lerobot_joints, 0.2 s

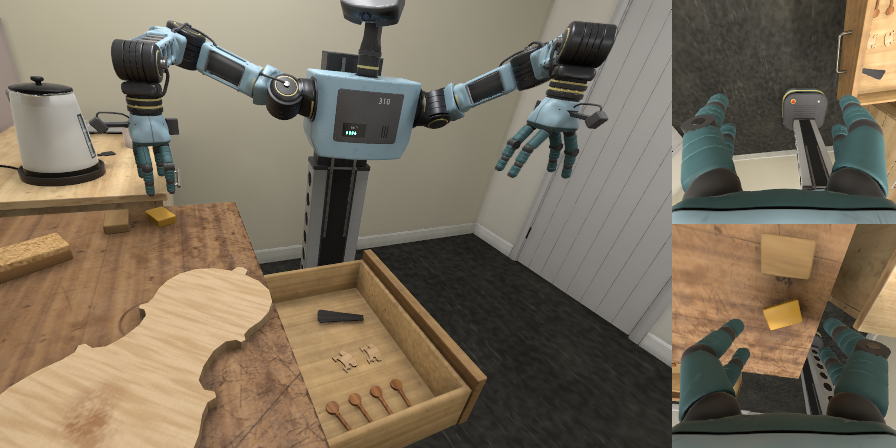R joints 42 118 -45 108 -71 84 -22, 316 -527 996, 0 0 -100, -94 -34 0, 83, tips 19 -49 131, 19 49 131, -19 49 131, -19 -49 131. L joints 131 34 -119 77 -57 95 -54, 523 210 1111, 0 0 -100, 0 -100 0, 112, tips 19 66 131, 19 -66 131, -19 -66 131, -19 66 131. Torso joints 655. Camera 1037 -364 1279, -84 28 -47, 26 96 11
{"right_j1.pos": 42.2, "right_j2.pos": 117.7, "right_j3.pos": -45.1, "right_j4.pos": 108.1, "right_j5.pos": -70.7, "right_j6.pos": 84.2, "right_j7.pos": -21.9, "right_grip.pos": 74, "right_thumb_x.pos": 18.6, "right_thumb_y.pos": -49.5, "right_thumb_z.pos": 131.3, "right_index_x.pos": 18.6, "right_index_y.pos": 49.2, "right_index_z.pos": 131.2, "right_middle_x.pos": -18.6, "right_middle_y.pos": 49.2, "right_middle_z.pos": 131.2, "right_ring_x.pos": -18.6, "right_ring_y.pos": -49.2, "right_ring_z.pos": 131.2, "left_j1.pos": 131.0, "left_j2.pos": 33.6, "left_j3.pos": -118.9, "left_j4.pos": 76.6, "left_j5.pos": -57.1, "left_j6.pos": 94.7, "left_j7.pos": -54.5, "left_grip.pos": 100, "left_thumb_x.pos": 18.6, "left_thumb_y.pos": 66.1, "left_thumb_z.pos": 131.0, "left_index_x.pos": 18.6, "left_index_y.pos": -66.1, "left_index_z.pos": 131.0, "left_middle_x.pos": -18.6, "left_middle_y.pos": -66.1, "left_middle_z.pos": 131.0, "left_ring_x.pos": -18.6, "left_ring_y.pos": 66.1, "left_ring_z.pos": 131.0, "t1.pos": 655.4}

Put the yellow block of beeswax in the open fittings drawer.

{"right_j1.pos": 42.9, "right_j2.pos": 117.1, "right_j3.pos": -48.2, "right_j4.pos": 108.6, "right_j5.pos": -72.0, "right_j6.pos": 82.0, "right_j7.pos": -33.0, "right_grip.pos": 74, "right_thumb_x.pos": 18.6, "right_thumb_y.pos": -49.8, "right_thumb_z.pos": 131.5, "right_index_x.pos": 18.6, "right_index_y.pos": 49.2, "right_index_z.pos": 131.1, "right_middle_x.pos": -18.6, "right_middle_y.pos": 49.2, "right_middle_z.pos": 131.1, "right_ring_x.pos": -18.6, "right_ring_y.pos": -49.2, "right_ring_z.pos": 131.1, "left_j1.pos": 131.0, "left_j2.pos": 33.7, "left_j3.pos": -118.9, "left_j4.pos": 76.6, "left_j5.pos": -57.1, "left_j6.pos": 94.7, "left_j7.pos": -54.5, "left_grip.pos": 100, "left_thumb_x.pos": 18.6, "left_thumb_y.pos": 66.1, "left_thumb_z.pos": 131.0, "left_index_x.pos": 18.6, "left_index_y.pos": -66.1, "left_index_z.pos": 131.0, "left_middle_x.pos": -18.6, "left_middle_y.pos": -66.1, "left_middle_z.pos": 131.0, "left_ring_x.pos": -18.6, "left_ring_y.pos": 66.1, "left_ring_z.pos": 131.0, "t1.pos": 655.4}
